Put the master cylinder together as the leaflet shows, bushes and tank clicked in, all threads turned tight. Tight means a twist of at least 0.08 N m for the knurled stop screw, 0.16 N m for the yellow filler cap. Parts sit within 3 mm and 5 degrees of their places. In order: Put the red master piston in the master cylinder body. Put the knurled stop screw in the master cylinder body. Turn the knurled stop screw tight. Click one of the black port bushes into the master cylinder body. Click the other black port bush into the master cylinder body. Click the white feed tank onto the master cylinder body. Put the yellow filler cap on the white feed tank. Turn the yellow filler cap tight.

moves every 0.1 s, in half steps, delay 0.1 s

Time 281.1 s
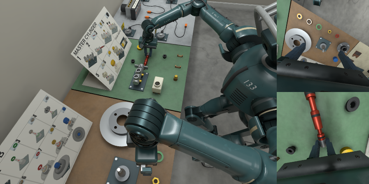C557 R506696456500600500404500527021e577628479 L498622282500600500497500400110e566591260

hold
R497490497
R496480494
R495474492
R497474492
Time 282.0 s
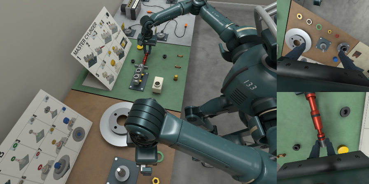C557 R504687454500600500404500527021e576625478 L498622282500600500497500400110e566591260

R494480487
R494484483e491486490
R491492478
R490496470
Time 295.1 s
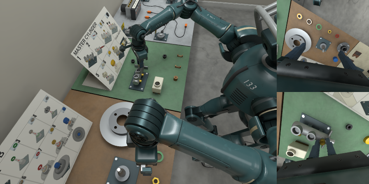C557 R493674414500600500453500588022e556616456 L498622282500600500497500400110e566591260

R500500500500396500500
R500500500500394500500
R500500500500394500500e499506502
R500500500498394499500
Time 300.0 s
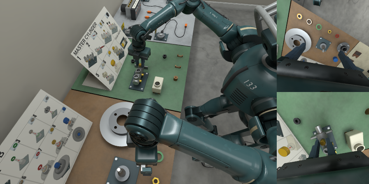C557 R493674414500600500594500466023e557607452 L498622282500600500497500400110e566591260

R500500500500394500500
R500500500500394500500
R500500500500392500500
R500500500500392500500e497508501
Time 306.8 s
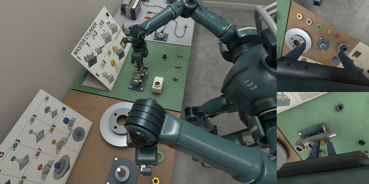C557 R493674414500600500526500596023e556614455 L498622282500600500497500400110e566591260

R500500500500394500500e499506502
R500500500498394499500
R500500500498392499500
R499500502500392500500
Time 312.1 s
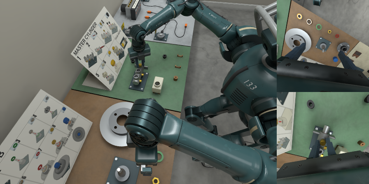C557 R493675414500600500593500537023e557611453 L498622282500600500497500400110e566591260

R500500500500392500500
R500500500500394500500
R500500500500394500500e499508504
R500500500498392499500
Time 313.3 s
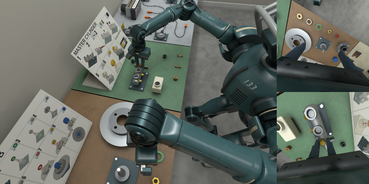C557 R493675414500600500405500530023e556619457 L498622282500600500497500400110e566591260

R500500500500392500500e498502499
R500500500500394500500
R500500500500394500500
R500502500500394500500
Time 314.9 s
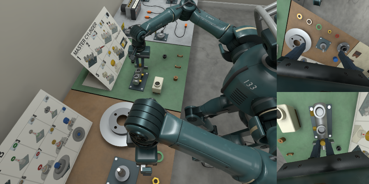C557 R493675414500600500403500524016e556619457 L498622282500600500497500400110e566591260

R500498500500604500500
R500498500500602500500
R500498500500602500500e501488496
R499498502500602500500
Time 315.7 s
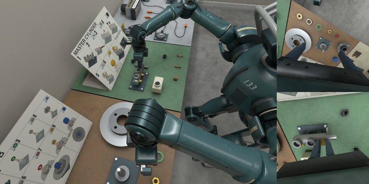C557 R493675414500600500524500597016e556615456 L498622282500600500497500400110e566591260

R499498502500602500500
R499498502500602500500
R499498502500602500500
R499498502500604500500e505482493
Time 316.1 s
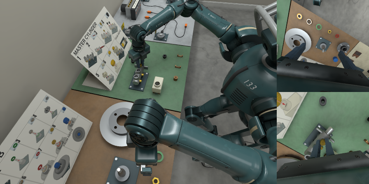C557 R493675414500600500585500552016e557613455 L498622282500600500497500400110e566591260

R499498502500602500500
R499498502500602500500
R499498502500602500500
R501498503500594500500
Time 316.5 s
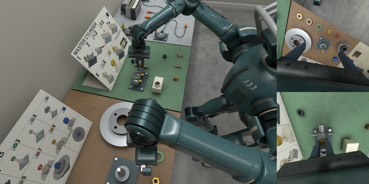C557 R493675414500600500597500477016e557609453 L498622282500600500497500400110e566591260

R501498503500578500500
R500498500500546500500
R498498499500516500500
R498498499500504500500
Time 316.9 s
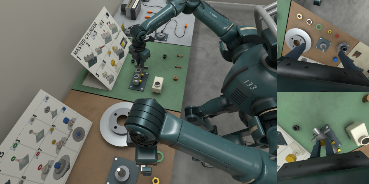C557 R493675414500600500577500436016e558608452 L498622282500600500497500400110e566591260

hold
R500498500500500500510
R498498499500500500507
R500500500
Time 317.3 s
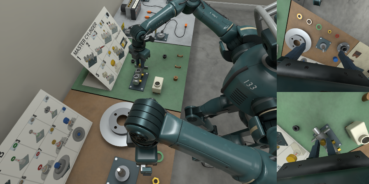C557 R493675414500600500576500435026e557607452 L498622282500600500497500400110e566591260

hold
R502498501
R500480500
R504458501500498500517
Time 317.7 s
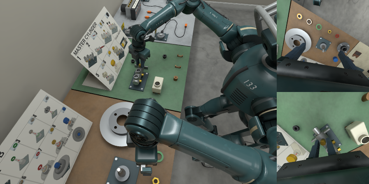C557 R493674414500600500576500435023e557607452 L498622282500600500497500400110e566591260

R518446515500486500500e524474511
R535448532500474500500
R558474550500468500500
R574506564500464500500
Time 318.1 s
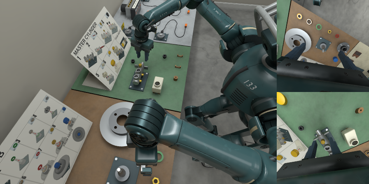C557 R498663419500600500584500446040e563603455 L498622282500600500497500400110e566591260

R578528570500462500500
R577540568501462498500e568552581
R576548565501464498500e568562575
R572552564500464500500e572570565
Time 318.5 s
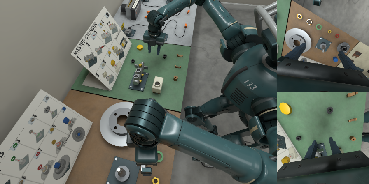C557 R516670434500600500596500472040e578609473 L498622282500600500497500400110e566591260

R570558563500464500500
R564560556501464498500
R547552539501472498500
R529540526501482498500e532540516
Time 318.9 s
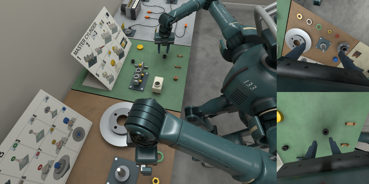C557 R530682447500600500600500499040e594624485 L498622282500600500497500400110e566591260

R512522513500490500500
R505508504
hold
hold
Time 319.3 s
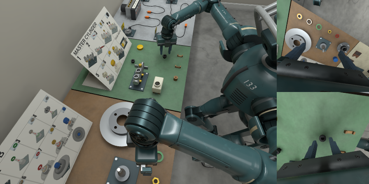C557 R533687450500600500600500506040e599630488 L498622282500600500497500400110e566591260

R498512499
R497526501501500498500
R497530501
R498526499
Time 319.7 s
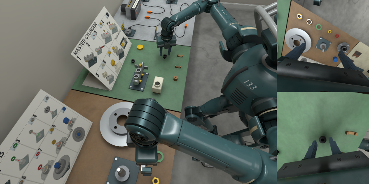C557 R533690450501600500600499505040e598630488 L498622282500600500497500400110e566591260

R500516500
R500506500
hold
R500500500500500500472
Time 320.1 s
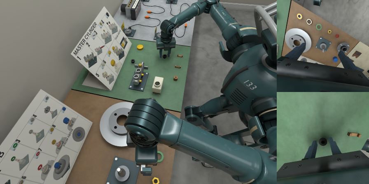C557 R533693450500600500600500505040e597630488 L498622282500600500497500400110e566591260

hold
hold
hold
hold
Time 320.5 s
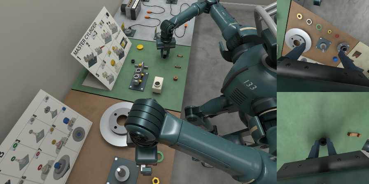C557 R533693450500600500600500505024e597630488 L498622282500600500497500400110e566591260

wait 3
R496482494500496500500
R489462485500490500500
R470448465500478500500
R453442444500468500500
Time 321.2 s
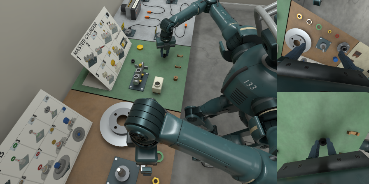C557 R531689448500600500600500509024e596629487 L498622282500600500497500400110e566591260

R441444429500462500500e422448458
R438450425500462500500e419448448
R436456425500462500500
R435460422499462502500
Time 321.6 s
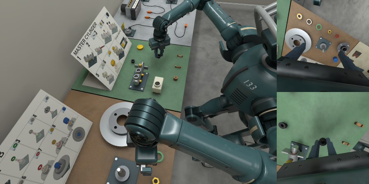C557 R520677434501600501594499535024e580619478 L498622282500600500497500400110e566591260

R435462422499462502500
R435464422500462500500
R434468420500462500500
R432474419499464502500
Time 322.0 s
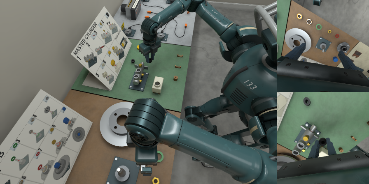C557 R505668416501600501579499561024e564613463 L498622282500600500497500400110e566591260

R432482421499464502500
R435490422499464502500
R452508441499470502500
R470520467499480502500
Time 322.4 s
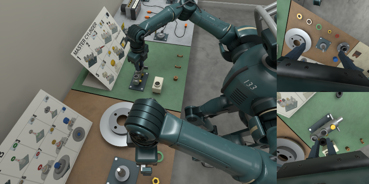C557 R491664398501600500559499581024e551612444 L498622282500600500497500400110e566591260

R485516488
R496506499500498500500
R500500500
hold
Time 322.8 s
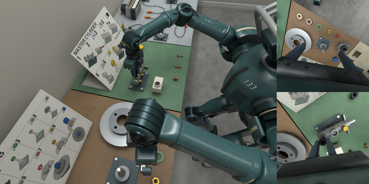C557 R487667394500600500551500586024e547614438 L498622282500600500497500400110e566591260

R502502501
R502510501
R502520501
R502524501
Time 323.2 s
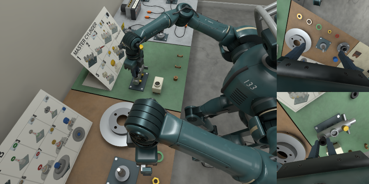C557 R487669394500600500551500586024e547615439 L498622282500600500497500400110e566591260

R502524501
R500524500
R500522500
R500526500500500500500
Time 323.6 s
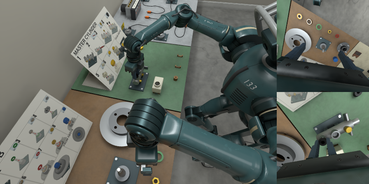C557 R487673394500600500551500586024e547617440 L498622282500600500497500400110e566591260

R500532500
R500534500
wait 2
R500524500
R500516500
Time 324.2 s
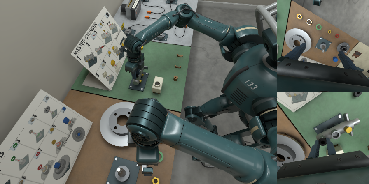C557 R487673394499600500551501586024e547617440 L499622282500600500497500400110e566591260

R500506500e503494499
R500496500
R500494500
hold
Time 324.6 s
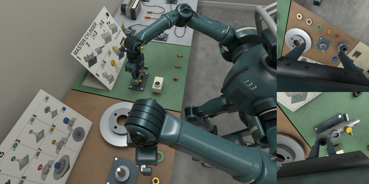C557 R487673394500600500551500586024e547616439 L498622282500600500497500400110e566591260

hold
hold
R500500500
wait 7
R500500500500500500510
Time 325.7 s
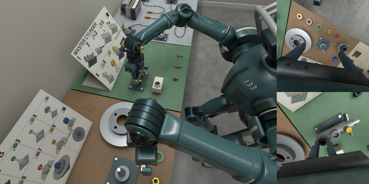C557 R487673394500600500551500586024e547616439 L498622282500600500497500400110e566591260

R500500500500500500507
hold
R500486500
R499464502501496498509
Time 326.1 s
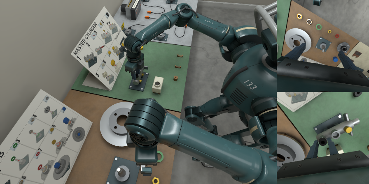C557 R487673394499600500551500586031e547616440 L498622282500600500497500400110e566591260

R499446521500486500500
R494440549500476500500
R490456577500470500500
R487484596500468500500
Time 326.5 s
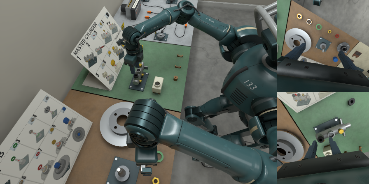C557 R486662399500600500542500591040e549612441 L498622282500600500497500400110e566591260

R486510604500468500500
R487528602500466500500
R489542598500466500500
R489554592500466500500
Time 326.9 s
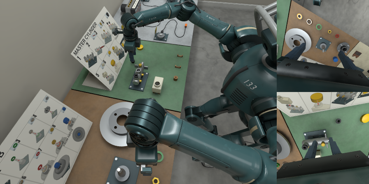C557 R483663421500600500518500598040e553615450 L498622282500600500497500400110e566591260

R489566581500466500500
R492578567500466500500
R492576548502472501500
R495560524502480501500
